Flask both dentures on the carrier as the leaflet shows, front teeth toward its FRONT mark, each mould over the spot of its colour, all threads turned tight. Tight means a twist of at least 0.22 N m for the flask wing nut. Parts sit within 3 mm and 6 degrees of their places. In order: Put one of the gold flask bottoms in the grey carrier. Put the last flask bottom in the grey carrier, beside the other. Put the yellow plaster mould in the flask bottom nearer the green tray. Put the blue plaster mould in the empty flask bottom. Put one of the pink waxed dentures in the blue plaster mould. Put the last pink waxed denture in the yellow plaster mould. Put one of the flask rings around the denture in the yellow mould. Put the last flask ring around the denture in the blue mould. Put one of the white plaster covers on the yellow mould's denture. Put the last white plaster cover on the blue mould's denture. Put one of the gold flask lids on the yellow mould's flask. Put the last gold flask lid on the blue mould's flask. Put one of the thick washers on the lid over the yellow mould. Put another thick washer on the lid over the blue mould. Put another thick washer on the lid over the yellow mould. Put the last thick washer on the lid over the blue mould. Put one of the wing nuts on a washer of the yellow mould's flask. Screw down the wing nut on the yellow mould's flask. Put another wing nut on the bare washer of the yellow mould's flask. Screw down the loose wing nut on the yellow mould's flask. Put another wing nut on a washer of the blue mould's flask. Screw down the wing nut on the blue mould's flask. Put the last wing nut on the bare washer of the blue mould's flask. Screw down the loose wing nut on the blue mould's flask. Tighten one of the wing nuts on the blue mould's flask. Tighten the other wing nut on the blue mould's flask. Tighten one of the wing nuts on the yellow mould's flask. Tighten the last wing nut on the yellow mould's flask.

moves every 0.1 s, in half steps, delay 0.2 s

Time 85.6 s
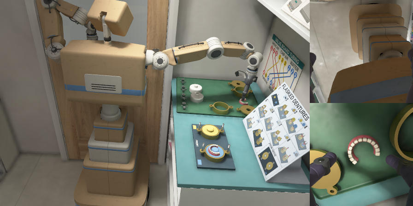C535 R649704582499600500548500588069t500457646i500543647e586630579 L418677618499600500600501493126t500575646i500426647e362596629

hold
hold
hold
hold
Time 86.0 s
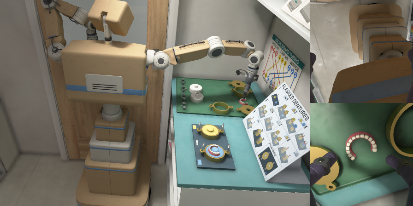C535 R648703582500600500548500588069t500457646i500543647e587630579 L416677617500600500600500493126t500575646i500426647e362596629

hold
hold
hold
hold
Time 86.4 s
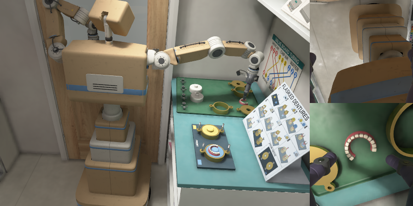C535 R648703582500600500548500588069t500457646i500543647e587630579 L417677617500600500600500493126t500575646i500426647e362596630

R497516497500496500500
R497534495500492500500
R495540495500492500500
R495538495
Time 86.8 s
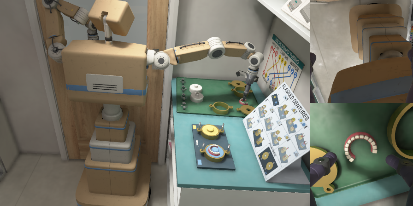C535 R648707582499600500545500589069t500457646i500543647e587632579 L417677617500600500600500493126t500575646i500426647e362596630

R496528499
R496518499
hold
hold
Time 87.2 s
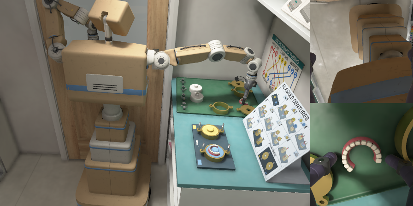C535 R648714582500600500544500590069t500457646i500542647e588635578 L417677617500600500600500493126t500575646i500426647e362596630

hold
Rt500506500i500494500
Rt500512500i500489500
Rt500501500i500498500
R497498497t500504499i500492499
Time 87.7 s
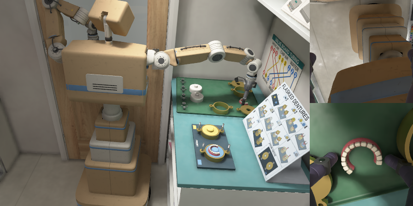C535 R648714582500600500544500590059t500462646i500538647e588635577 L417677617500600500600500493126t500575646i500426647e362596630

Rt500507499i500487498
Rt500513498i500481496
R495496497i500484497
R495488497t500512498i500483497
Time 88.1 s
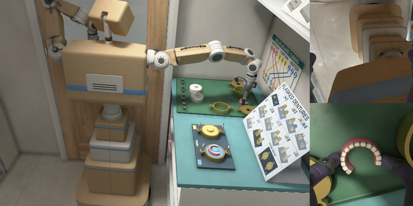C535 R648715582500600500543500590053t500464646i500534646e588635578 L417677617500600500600500493126t500575646i500426647e362596630

R497478497t500512498
R496466499
R496458499i500483496
R496456499
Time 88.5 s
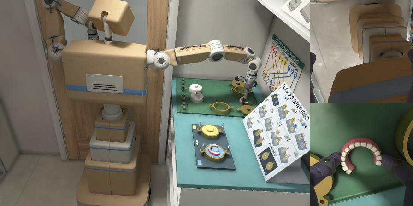C535 R648712581500600500544500590052t500465646i500534646e588634578 L417677617500600500600500493126t500575646i500426647e362596630

R497460497
R495474497
hold
hold
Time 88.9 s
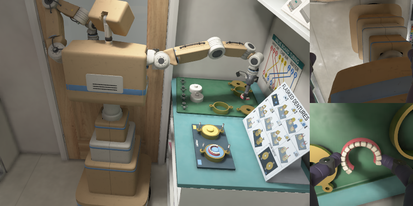C535 R648704582500600500543500590052t500465646i500534646e587631579 L417677617500600500600500493126t500575646i500426647e362596630

R497496497
hold
B496507500
R496496499 B488519500
B480531500
B474541500
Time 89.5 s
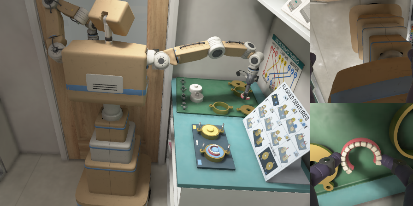C535 R648704581499600500543501590052t500465646i500534646e586630578 L417677617499600500600500493126t500575646i500426647e361596629

B471547500
B471547500
B472543500
B478534500
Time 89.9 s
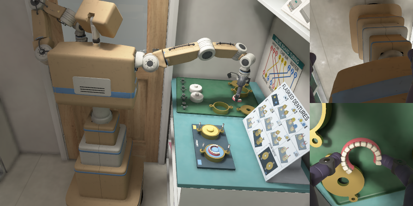C535 R628703571500600500544500590052t500465646i500534646e564630567 L396677606500600500600500493126t500575646i500426647e339596617

B486522500
hold
hold
hold
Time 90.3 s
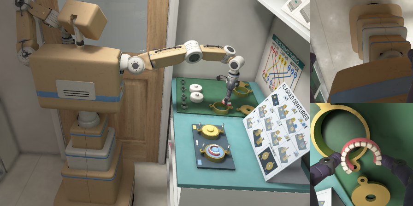C535 R615703564500600500544500590052t500465646i500534646e555631562 L384677599500600500600500493126t500575646i500426647e331596612

hold
hold
hold
hold
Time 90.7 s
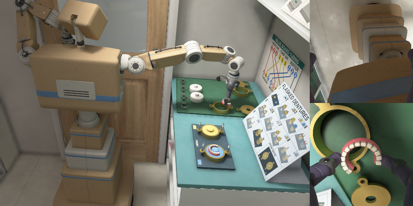C535 R616704564499600500543501590052t500465646i500534646e554630561 L385677600500600500600500493126t500575646i500426647e330596612

hold
R485488478
R472480454
R461472434
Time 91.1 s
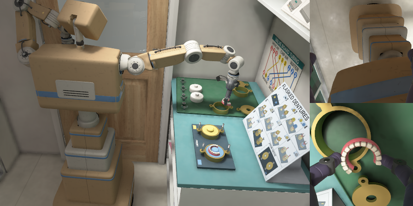C535 R615704564500600500543500590052t500465646i500534646e554630561 L385677600500600500600500493126t500575646i500426647e330596612

R452468422500498500500e484460418
R447466415e470446404
R443466405498498501500e460444405
R444466403e455454417
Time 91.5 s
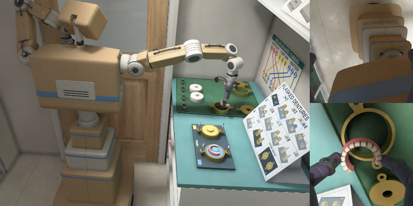C535 R609699552500600501543499590052t500465646i500534646e552623548 L384677600500600500600500493126t500575646i500426647e330596612

R443470405
R445474408500498502500
R443478405
R443484405
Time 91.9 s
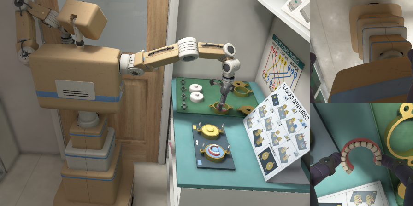C535 R599693533501600500542500591052t500465646i500534646e543613529 L384677600500600500600500493126t500575646i500426647e330596612

R443492405500498500500
R447508415
R453526424498498501500
R470540453498498501500
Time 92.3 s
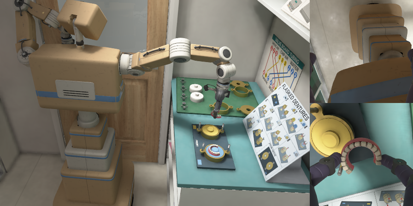C535 R588690513500600500541499591052t500465646i500534646e532610515 L384677600500600500600500493126t500575646i500426647e330596612

R488544481
R495532497
R498510500
hold
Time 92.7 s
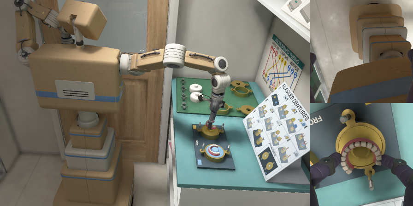C535 R581698503500600500540500592052t500465646i500534646e528613507 L384677600500600500600500493126t500575646i500426647e330596612

R498496500
hold
hold
R499496498
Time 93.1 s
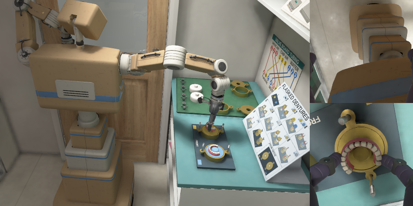C535 R581700503500600500540500592052t500465646i500534646e528614506 L384677600500600500600500493126t500575646i500426647e330596612

hold
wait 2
R496508499
R496518499
R496518499
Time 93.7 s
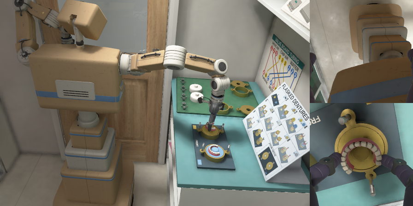C535 R581700503500600500540500592052t500465646i500534646e528614507 L384677600500600500600500493126t500575646i500426647e330596612

R496514499
R496510499
R498510500
hold
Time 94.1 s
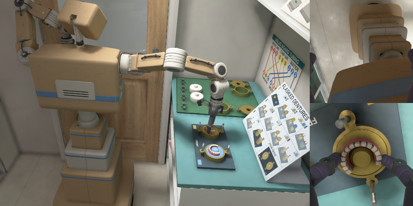C535 R581704502500600500540500592052t500465646i500534646e528616505 L385677600500600500600500493126t500575646i500426647e330596612

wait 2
Rt500509499i500487498
Rt500503500i500496500
Rt500499500i500501500
Rt500497500i500503500
Rt500495500i500505500
Rt500491500i500510500
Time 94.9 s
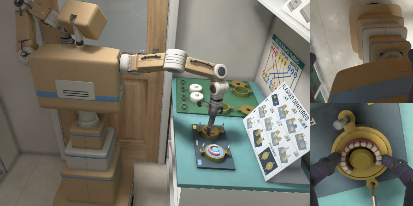C535 R581705503500600500540500592054t500463646i500535647e528617505 L384677600500600500600500493126t500575646i500426647e330596612

Rt500494500i500511500
Ri500511500
hold
hold
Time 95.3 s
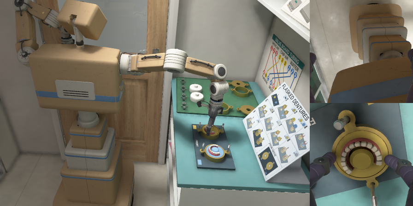C535 R581706502500600500540500592070t500456646i500543646e528617505 L384677600500600500600500493126t500575646i500426647e330596612

R498494500t500493500i500506500
R498470500t500483500i500513500
R499444504500498500500
R508426525500490500500
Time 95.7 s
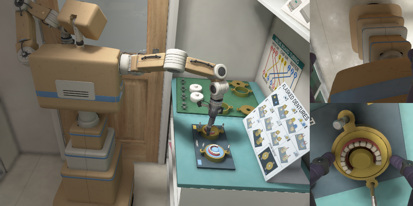C535 R581705503500600500540500592081t500452646i500550647e528617505 L385677600500600500600500493126t500575646i500426647e330596612

R520428550502482500500
R534452577502474500500
R541480593500468500500
R543498601500464500500
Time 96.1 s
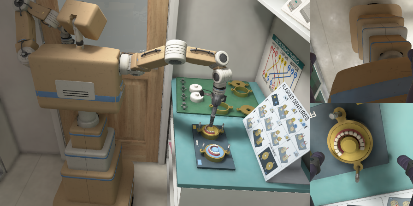C535 R584691510500600500532500595104t500439646i500560647e529610511 L384677600500600500600500493126t500575646i500426647e330596612

R543502601502464500500
R542504597502466499500
R543506599500464498500
R542510597500464498500
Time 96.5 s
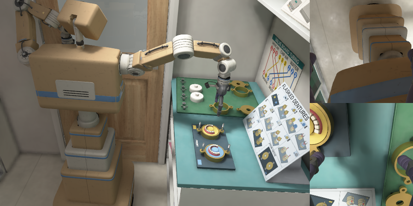C535 R593691531499600500507500600105t500439646i500560647e537609524 L385677600500600500600500493126t500575646i500426647e330596612

R542514597502466499500
R542516597502466499500
R542516595500466498500
R542518597500464498500
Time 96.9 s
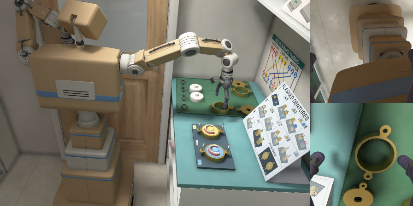C535 R604694555500600500478500598105t500439646i500560647e548613545 L385677600500600500600500493126t500575646i500426647e330596612

R542516595502464499500
R543516593502466499500
R542514589502468499500
R533510574502474499500
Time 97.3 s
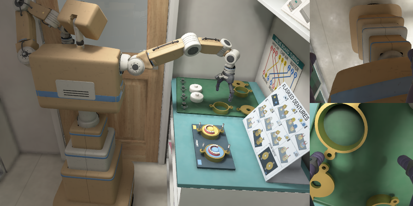C535 R613699575499600499454500589105t500439646i500560647e552624566 L384677600500600500600500493126t500575646i500426647e330595612

R521506555502480499500
R510500527505488497500
R504496509
L497498497
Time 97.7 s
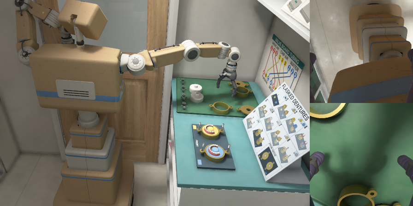C535 R618701587499600498442501581105t500439646i500560646e553634574 L385677600500600500600500493126t500575646i500426647e330595612

hold
hold
hold
R493496496
R491494496
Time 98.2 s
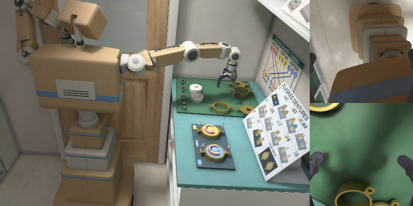C535 R618701588500600500441500581105t500439646i500560646e553635574 L384677600500600500600500493126t500575646i500426647e330595612

hold
hold
hold
B502497500
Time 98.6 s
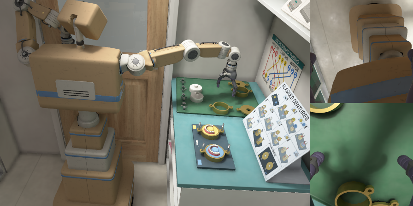C535 R618701588500600501441499581105t500439646i500560646e553634573 L384677600500600500600500493126t500575646i500426647e330595612

R497496497 B508488500
B517475501
B525463501
B529455501
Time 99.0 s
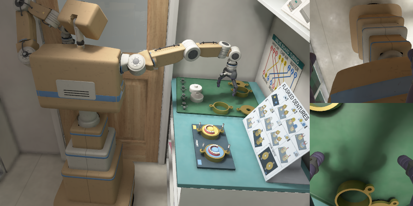C535 R620700589500600501441500581105t500439646i500560646e558634577 L387677601500600500600500493126t500575646i500426647e335595615

B530453501
B530454501
B526461500
B518473500
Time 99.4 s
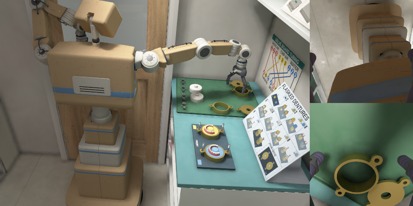C535 R641701601500600500441500580105t500439646i500560646e578634588 L407677613500600500600500494126t500575646i500426647e355595626

B509486500
hold
hold
hold
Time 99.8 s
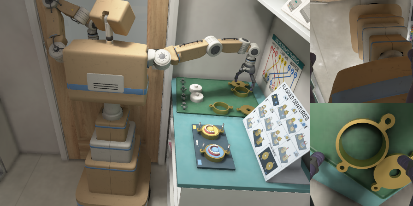C535 R651701607500600500441499580105t500439646i500560646e585633592 L417677618500600500600500494126t500575646i500426647e361596630

hold
hold
hold
hold
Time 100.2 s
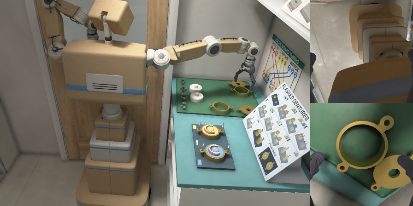C535 R650701607500600500440500580105t500439646i500560646e585634592 L417677618500600500600500494126t500575646i500426647e362595630

hold
hold
hold
R492516498
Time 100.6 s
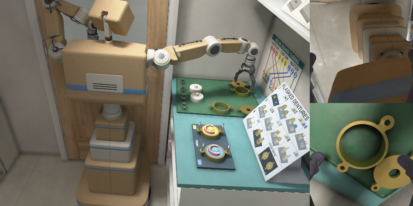C535 R650701607500600500440500580105t500439646i500560646e585634592 L417677618500600500600500494126t500575646i500426647e362595630

R490534498500502500500
R492540498
R495538497
R497528497
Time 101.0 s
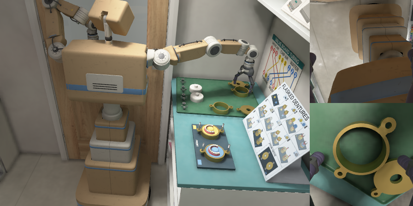C535 R650706607500600500441500581105t500439646i500560646e585634592 L417677618500600500600500494126t500575646i500426647e362595630

R497518497
R497508497
hold
hold
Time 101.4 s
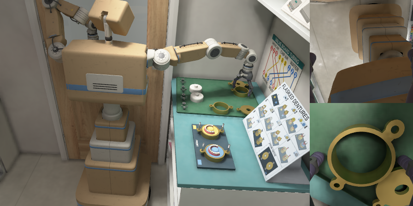C535 R650712607500600500441500581105t500439646i500560646e586637592 L417677618500600500600500494126t500575646i500426647e362595630

Rt500506500i500494500
Ri500497500
Rt500509501i500487502
Rt500507500i500495500
Rt500506500i500496500
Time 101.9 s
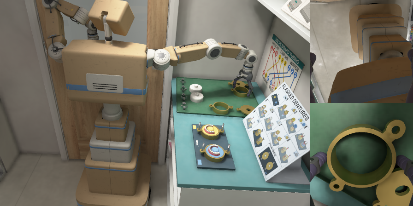C535 R650712607500600500441500581096t500444646i500557647e586637592 L417677618500600500600500494126t500575646i500426647e362595630

Rt500498500i500496500
Rt500505501i500483500
Rt500514500i500471498
R495494497t500518499i500470497
R495484497t500523498i500468495
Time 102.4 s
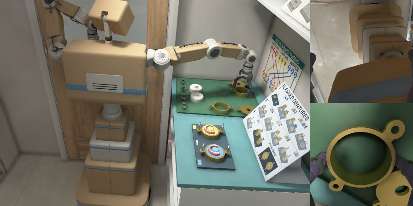C535 R650712607500600500441500581087t500447647i500550647e586637592 L417677618500600500600500494126t500575646i500426647e362595630

R496472499t500524498
R496452499
R495438497i500467495
R492434498
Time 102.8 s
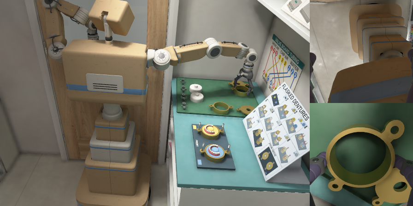C535 R650709607500600500441499581085t500448647i500549647e586636592 L417677618500600500600500494126t500575646i500426647e362595630

R494444499
R494464499
R495484497
hold
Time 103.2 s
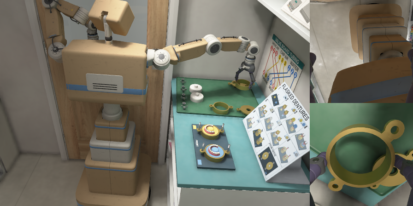C535 R650698607500600500441500581085t500448646i500549647e585631593 L417677618500600500600500494126t500575646i500426647e362595630

hold
hold
B496506500
B488516500
B480526500
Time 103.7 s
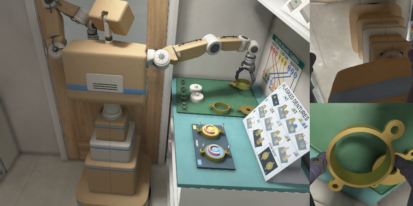C535 R649698607500600500441500581085t500448646i500549647e584631592 L416677618500600500600500494126t500575646i500426647e361595629

B472536500
B467543499
B463548499
B462549500
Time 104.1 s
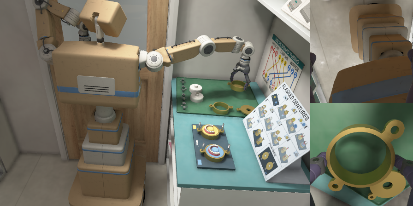C535 R637697598500600500441500581085t500448646i500549647e574630585 L404677609500600500600500494126t500575646i500426647e351596623

B463549500
B467544500
B472537500
B478528500
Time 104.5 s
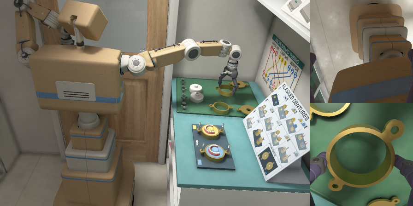C535 R616697583500600500441500581085t500448646i500549647e553631571 L383677595500600500600500493126t500575646i500426647e330595609

B487517500
hold
hold
hold
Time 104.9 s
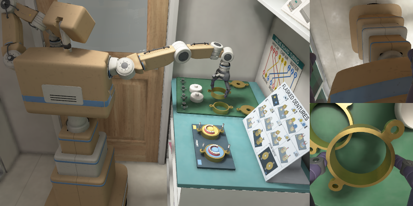C535 R605697576500600500441500581085t500448646i500549647e540632563 L372677588500600500600500493126t500575646i500426647e318595601

hold
hold
hold
hold
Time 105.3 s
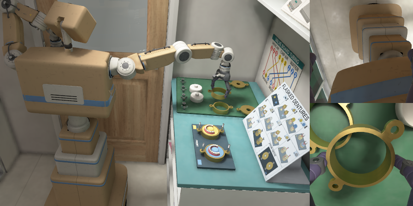C535 R605698577500600500441500581085t500448646i500549647e540632563 L372677588500600500600500493126t500575646i500426647e318595601

hold
R488490474
R480482448 L497498497
R470476422
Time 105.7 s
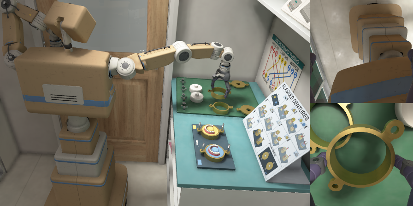C535 R605698577500600500441500581085t500448646i500549647e540631563 L372677589500600500600500493126t500575646i500426647e318595601

R464472406500498500500
R462472398
R462474396
R462474396496498501500
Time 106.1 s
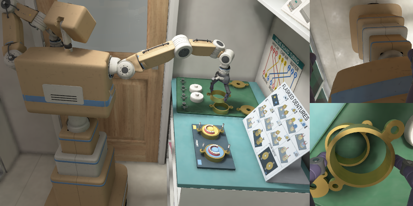C535 R600694560500600502441499580085t500448646i500549647e539620553 L372677588500600500600500493126t500575646i500426647e317596601

R462474396
R462476396
R462480396498498500500
R462484396
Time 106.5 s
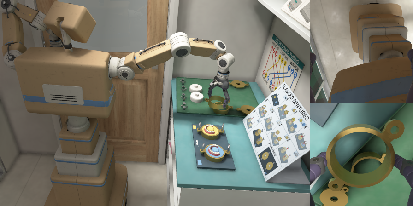C535 R593690539500600501440499580085t500448646i500549647e535611536 L372677588500600500600500493126t500575646i500426647e318596601

R463488394
R463492400500498502500
R465494402
R470494420
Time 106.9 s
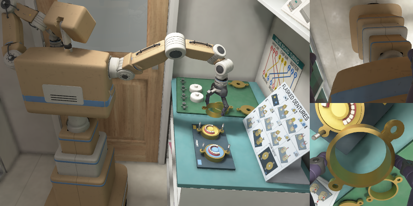C535 R585688515500600501439499579085t500448646i500549647e527606519 L372677588500600500600500493126t500575646i500426647e318596601

R478494441
R487496470
R494496490
hold
